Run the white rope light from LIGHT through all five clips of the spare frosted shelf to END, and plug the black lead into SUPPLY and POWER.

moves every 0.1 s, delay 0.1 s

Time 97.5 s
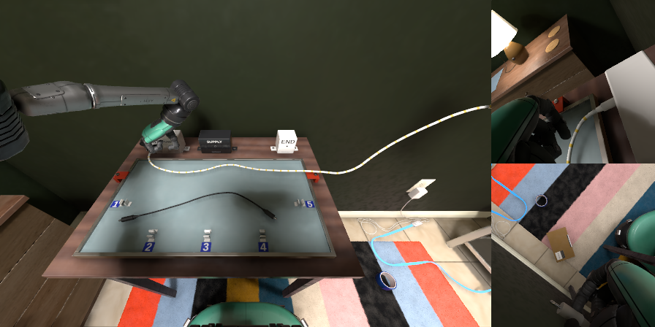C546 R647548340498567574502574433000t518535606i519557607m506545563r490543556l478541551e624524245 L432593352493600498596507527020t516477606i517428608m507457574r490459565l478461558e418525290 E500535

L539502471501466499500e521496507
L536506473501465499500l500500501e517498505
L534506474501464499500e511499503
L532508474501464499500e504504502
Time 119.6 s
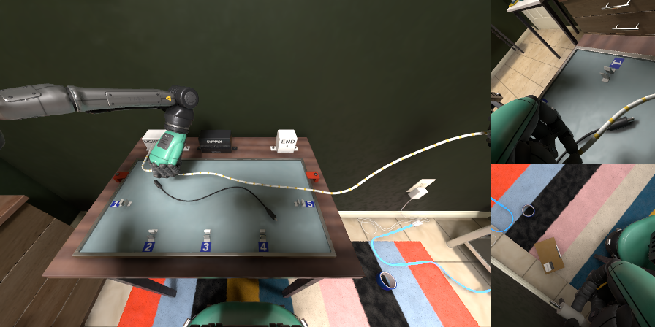C546 R640559325499572569502569428000t518535606i519557607m506545563r490543556l478541551e628531234 L444593327500600501551500586000t518463607i519448609m507455563r490458556l478458551e412525287 E500535

R474522472495501500500 L469501476499535500500
R471523472495501500500t502517491 L467505476499534500500
R468523472495500500500 L465508477499534500500
R465522473495500501500 L463513478500533500500
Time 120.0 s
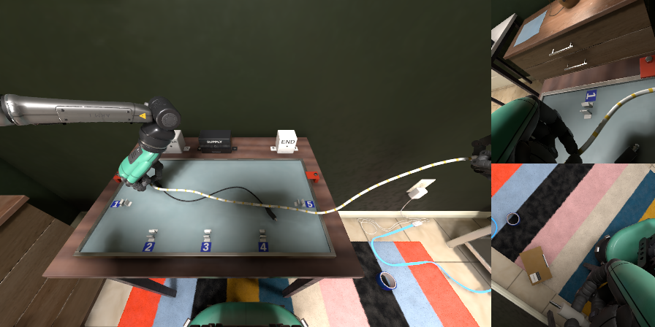C546 R628568314500577564501564423000t518536606i519557607m506545563r490543556l478541551e629536225 L431593317500600500586500551000t518463607i519448609m507455563r490458556l478458551e398521277 E500535

R463522473494500501500e498510488 L461517478500532500500
R464521474495501500500 L463521480500528500500
R468520475495501500500 L469524484500523500500
R477520477495500501500 L479523489500515501500
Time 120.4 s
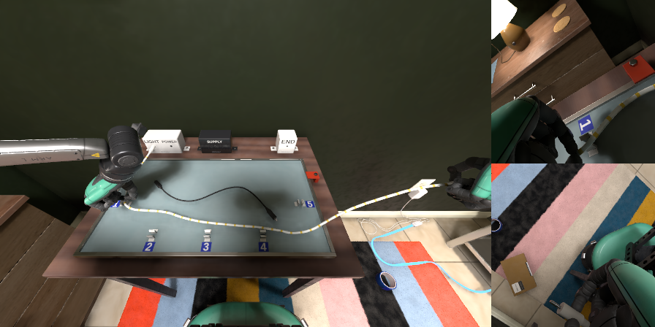C546 R613577302500581559501559419000t518536606i519557607m506545563r490543556l478541551e629541218 L416600308501600500600499509000t518463607i519448609m507455563r490458556l478458551e383524261 E500535

R489519479496500501500 L490518495500507501500
R498517482497500501500 L498513499e497506496
R501515484497500501500 L501511500e499507499
R500510489497500500500 L500508500e499505499
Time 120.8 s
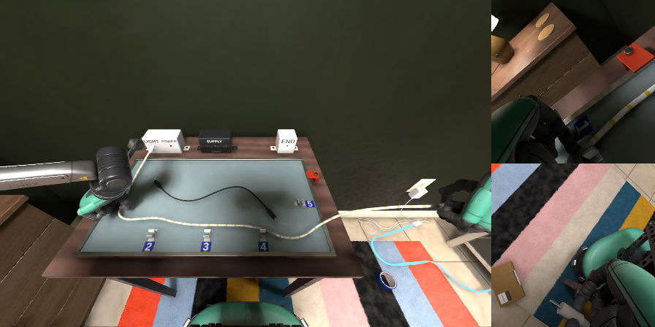C546 R608584293500584555500555416000t518536606i519557607m506545563r490543556l478541551e628543212 L411607306500600500600500499000t518463607i519448609m507455563r490458556l478458551e379528254 E500535

R499504495 L499504500e499499498
Le499499498
hold
L500502500
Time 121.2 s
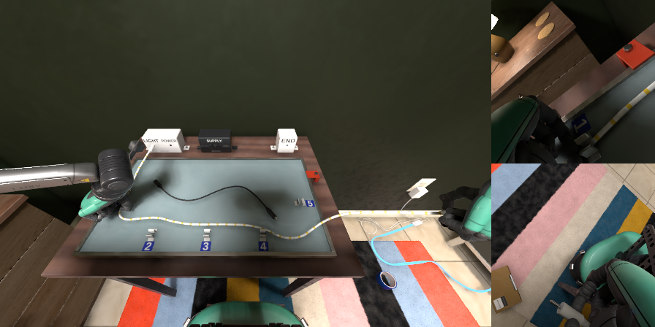C546 R608585291500585553500553415000t518536606i519557607m506545563r490543556l478541551e627544210 L411607306500600500600500500000t518463607i519448609m507455563r490458556l478458551e379529254 E500535

hold
Lt502480487i504518486r500499500
L501502500t501487492i502510491m499500502r500500502l500501501
L502502500t500502497i500494497m500503505r500501503l501502505
L503502501t499512500i498483499m500501507r500502508l501503506
L502501501t498515501i496481500m500500506r500501505l501502507
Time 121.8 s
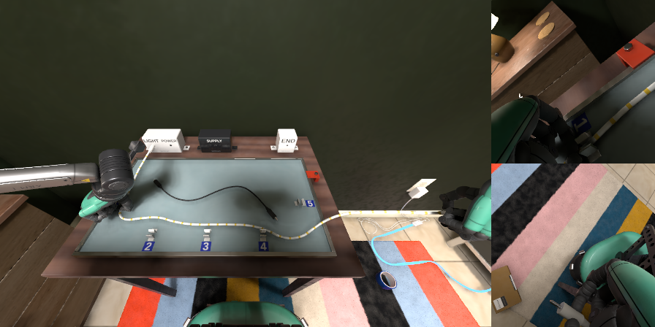C546 R608585291500585553500553415000t518536606i519557607m506545563r490543556l478541551e627544210 L412608306500600500600500500000t518463606i520446608m506456565r490458558l478459552e379529254 E500535

Lt499515501i497485501m499499506l500501504
Lt499507500i499495500r500500502
Lt500501499l500500501
L501500500t500499500m500500501r500500502
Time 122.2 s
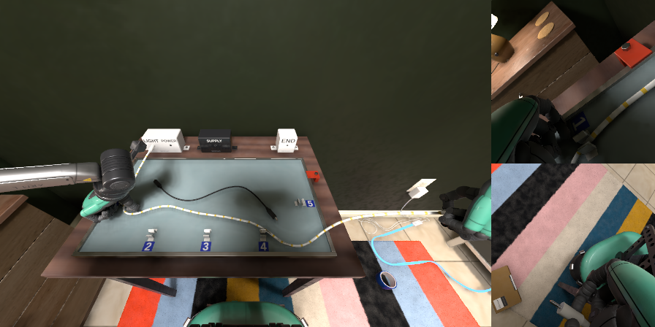C546 R608585291500585553500553415000t518536606i519557607m506545563r490543556l478541551e627544210 L412608306500600500600500500022t517479607i517428607m506456573r490459563l479461559e379529255 E500535

L501495500r500500502
L501488500500499500500
L503480499500491500500r500501501
L507476498500483500500
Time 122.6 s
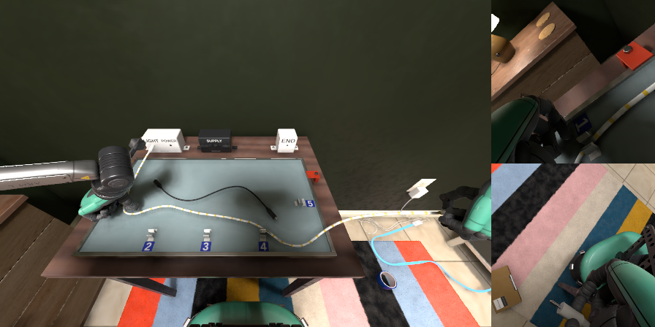C546 R608585291500585553500553415000t518536606i519557607m506545563r490543556l478541551e627544210 L413605306500600500600500500021t517478606i517428607m506456574r490459566l479461559e379529254 E500535

L512480496500475500500
L515488496500469501500
L518496496499465501500
L521501496499465500500
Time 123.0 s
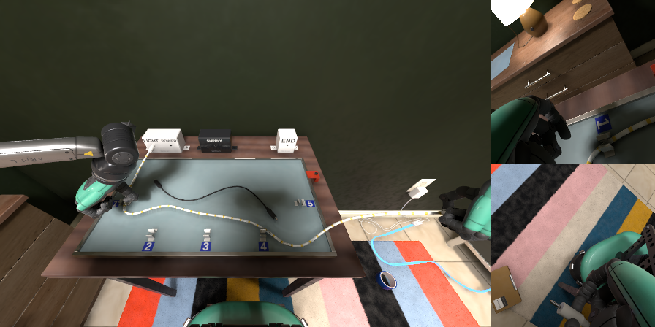C546 R608585291500585553500553415000t518536606i519557607m506545563r490543556l478541551e627544210 L417596304500600501594500533021t517478607i517428607m506456574r490460566l479461559e382526259 E500535

L522503495500465500500
L522503495500466500500e509499512
L521503495500466500500e508497509
Re500500502 L521504495500465500500
